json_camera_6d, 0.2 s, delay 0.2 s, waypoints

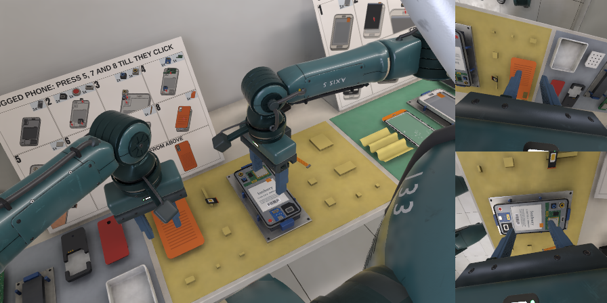R 83 50 689, 12 70 71, -54 -55 64, 67. L -113 127 591, 12 70 70, -91 36 -19, 39. Base. Camera 1422, -13 -70 -70
{"right": {"position": [0.083, 0.050, 0.689], "rotation": [-0.831, 0.460, -0.313, -0.543, -0.548, 0.636], "gripper": 0.067}, "left": {"position": [-0.113, 0.127, 0.591], "rotation": [0.389, 0.619, -0.683, -0.913, 0.359, -0.195], "gripper": 0.039}, "base": [0.000, 0.000, 0.000]}

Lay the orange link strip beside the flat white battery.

{"right": {"position": [0.087, 0.044, 0.693], "rotation": [-0.767, 0.516, -0.381, -0.630, -0.495, 0.598], "gripper": 0.065}, "left": {"position": [-0.113, 0.127, 0.591], "rotation": [0.389, 0.619, -0.683, -0.913, 0.359, -0.195], "gripper": 0.039}, "base": [0.000, 0.000, 0.000]}
